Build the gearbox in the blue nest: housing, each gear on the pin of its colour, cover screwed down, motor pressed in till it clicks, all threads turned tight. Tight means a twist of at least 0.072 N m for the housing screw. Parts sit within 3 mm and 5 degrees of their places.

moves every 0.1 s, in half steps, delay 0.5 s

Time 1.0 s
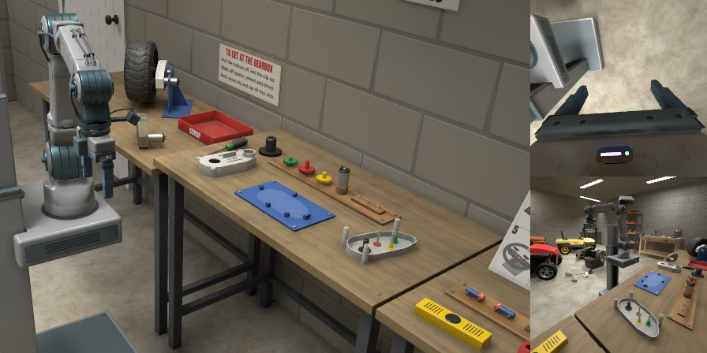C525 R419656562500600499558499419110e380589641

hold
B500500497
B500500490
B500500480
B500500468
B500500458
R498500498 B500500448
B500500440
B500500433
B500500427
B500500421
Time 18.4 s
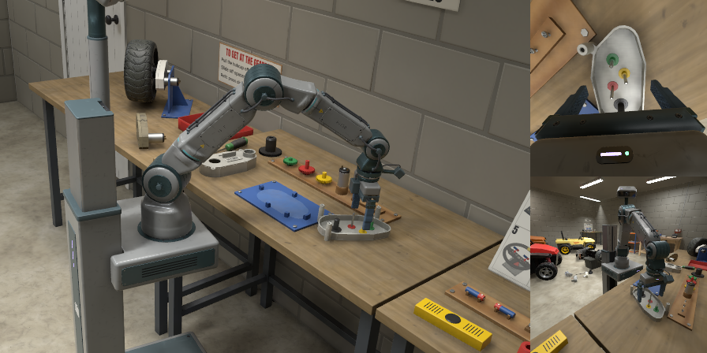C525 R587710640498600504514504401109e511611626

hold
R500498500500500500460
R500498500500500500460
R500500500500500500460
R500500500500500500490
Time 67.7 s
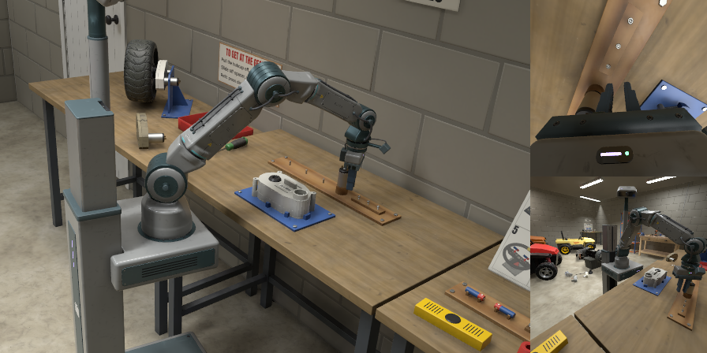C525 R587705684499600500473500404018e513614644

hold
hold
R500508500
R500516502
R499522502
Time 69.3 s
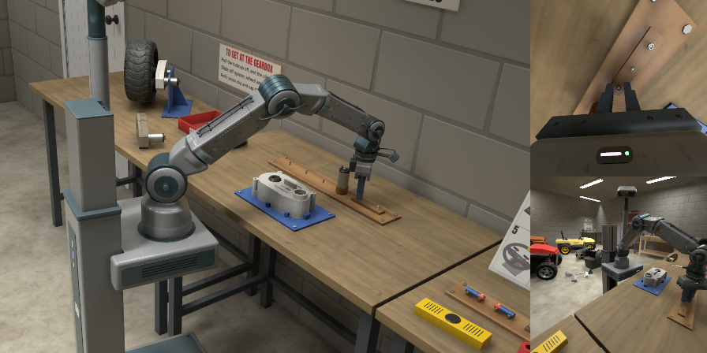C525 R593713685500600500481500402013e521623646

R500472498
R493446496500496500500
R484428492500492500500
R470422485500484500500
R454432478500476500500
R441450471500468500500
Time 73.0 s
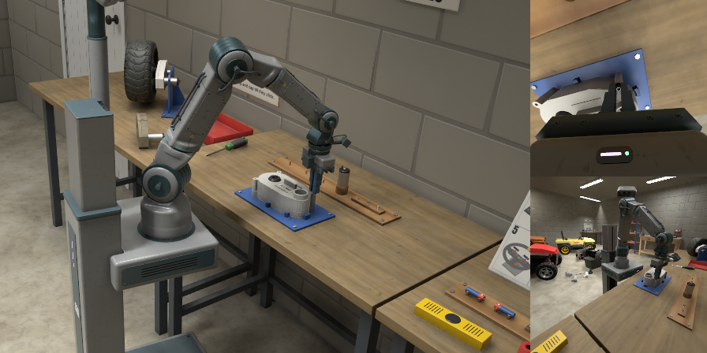C525 R555701666500600501546500411008e489597631

R500506500500614500500
R500506500498616500500
R500506500498616500500
R500506500500614500500
R500506500500614500500
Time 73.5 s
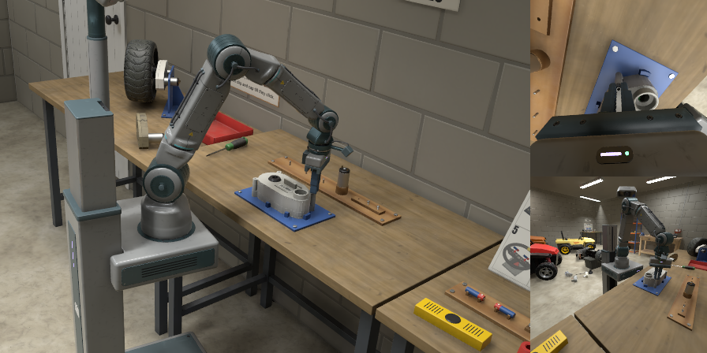C525 R555701666500600500456500410008e487596636

R502506501498614500500e501500512
R502506501498614500500
R502506501500614500500
R502506500500616500500
R502506500500608500500
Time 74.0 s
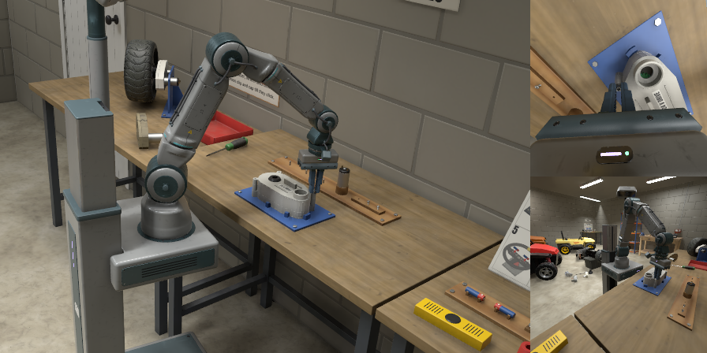C525 R555701666500600500401500487008e485595640

R502506500498572500500
hold
hold
hold
R502506500500454500510
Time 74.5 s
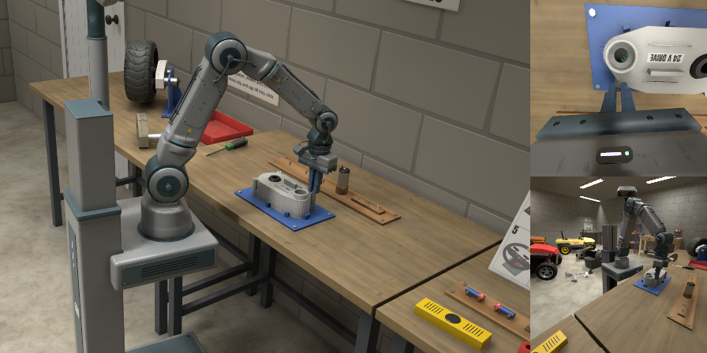C525 R555701666500600500434500575008e485595644

R502506500502408500500
R502502500502382500500
R500500500502380500500
R500500500500378500500e507502478
R500500500502378500500
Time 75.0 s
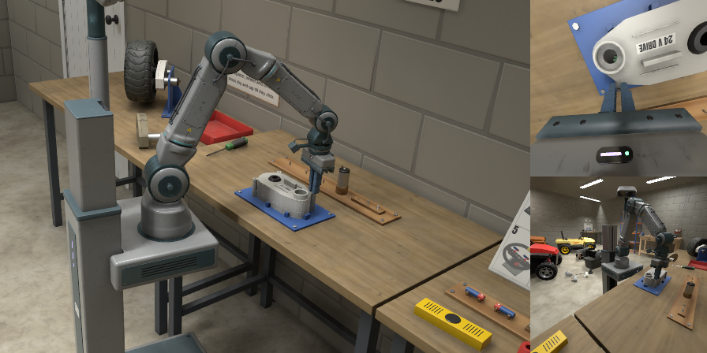C525 R555702666500600500450500587013e484595645

R500500498502380500500
R500500500502380500500
R500500502500380500500
R500500500500378500500
R500500500502378500500
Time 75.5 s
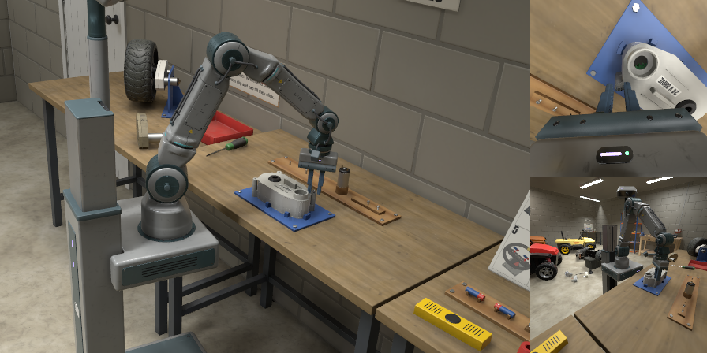C525 R555702666500600500400500503018e486595642

R500500500502378500500e508502475
R500500500502380500500
R500500500500380500500
R500500500500380500500
R500500500500378500500
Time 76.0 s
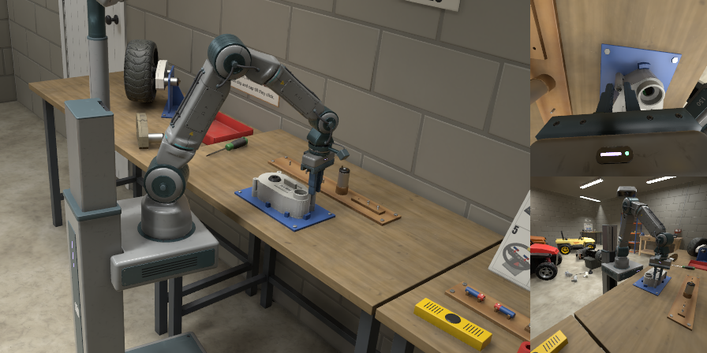C525 R555702666500600500447500415018e487596638

R500500498502378500500e511508470
R500500500502380500500
R500498500500380500500
R500500500500380500500
R500500500502380500500e514512464
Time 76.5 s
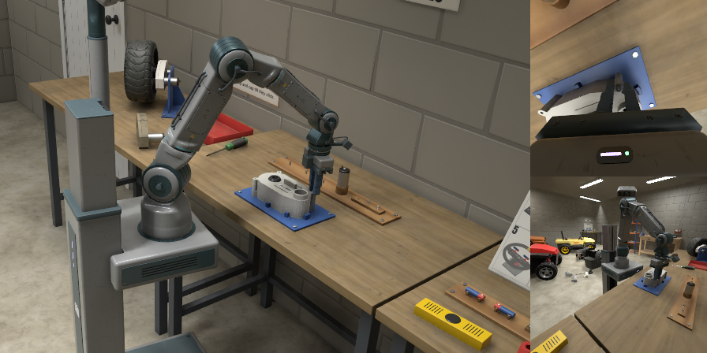C525 R555702666500600500547500412018e489597632

R500500498502380500500
R500500500502378500500
R500500502500378500500
R500500500500380500500
R500498500502380500500e522524454
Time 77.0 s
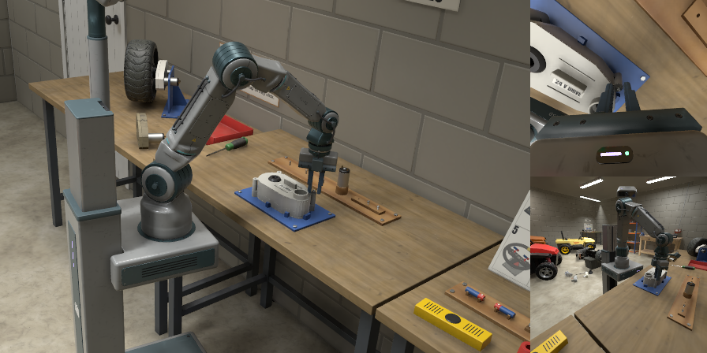C525 R555702666500600500600500496018e491598625

R500498498502380500500
R501500498501380498500
R500500500500380498500
R500500500500386500500
R500500500500426500500e521530466
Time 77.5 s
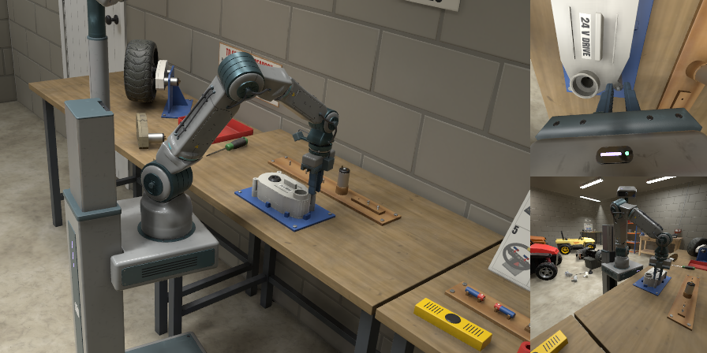C525 R555702666500600500553500585018e496602616

R500500500502468500500
hold
R500500500
hold
R500500500498526500482
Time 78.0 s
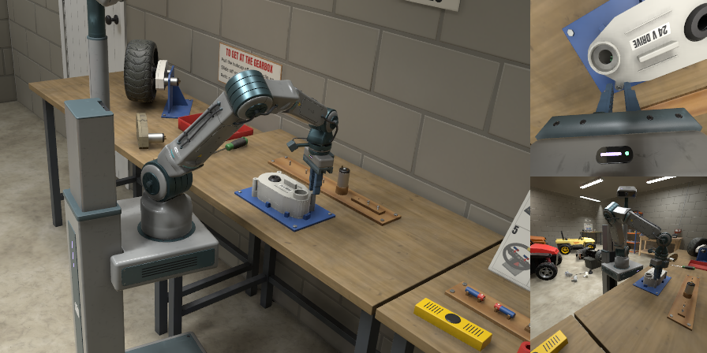C525 R555702666500600500457500590018e501610604

R498500500499570502500
R500500500498606500500
R500500500500620500500
R500500500500622500500
R500502502500620500500
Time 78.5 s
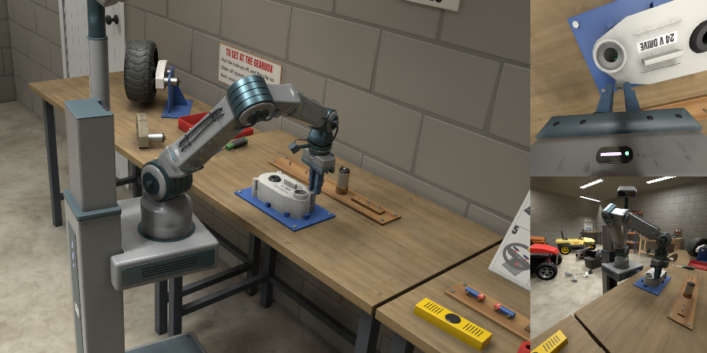C525 R555702666500600500452500588018e502612602

R500502502498620500500
R500502502498620500500
R500502502498622500500e486484536
R500502500498622500500
R500502502500620500500
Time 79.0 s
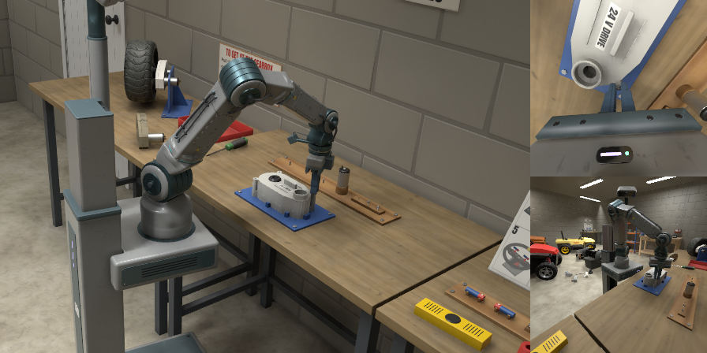C525 R555702666500600500541500591008e497604611

R500502502500620500500
R502502501500620500500
R502502501498620500500
R502502501498620500500
R502502501500620500500e495498520
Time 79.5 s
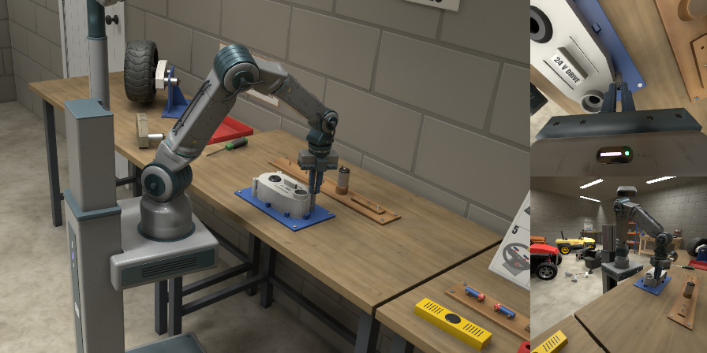C525 R555702666500600500600500510008e492599622

R502504501500620500500
R502504500500622500500
R504504499498622500500
R504504499498620500500
R504504499498620500500
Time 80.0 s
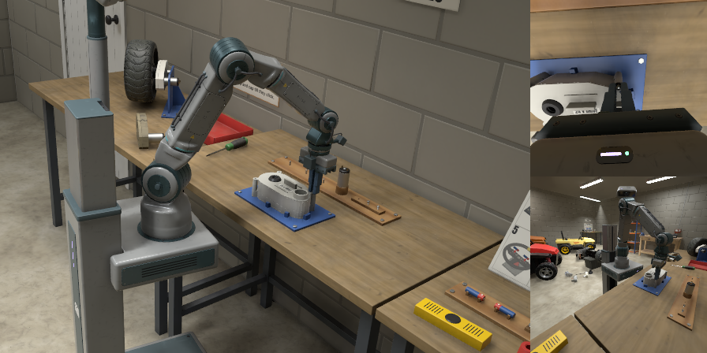C525 R554702666500600500559500419008e489597630

R504504499498620499500
R504504499498620499500
R503504497498620500500e497500513
R501504498498622500500
R501504498498622500500
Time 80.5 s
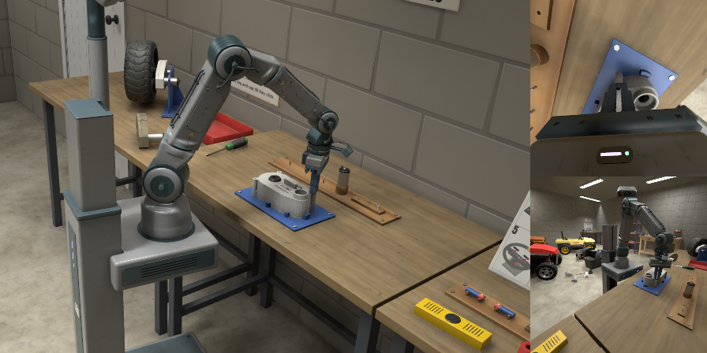C525 R554702666500600500459500409008e487596636

R501504498498620500500
R501504498498620500500
R501504498498620500500
R501504498498622500500
R500504498498596500500e500500508
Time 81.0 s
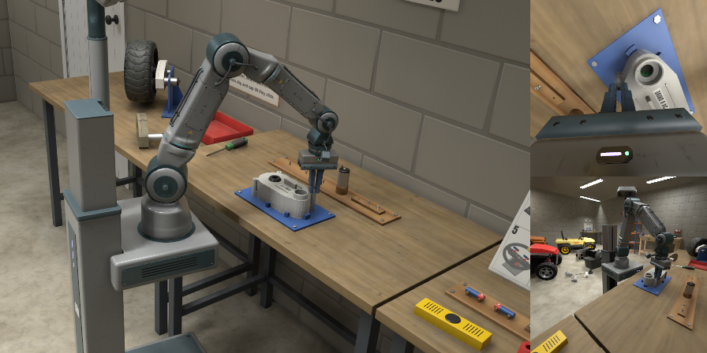C525 R555702666500600500401500490008e486596640

R500504498498552500500
hold
hold
hold
R500504498498452500510
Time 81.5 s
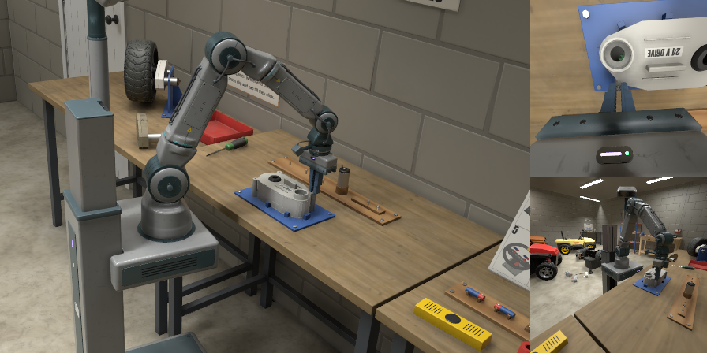C525 R555702666500600501441500581008e484595645

R500504498500404500500
R500502498500378500500
R500502498500378500500
R500502500500378500500
R500502500500378500500
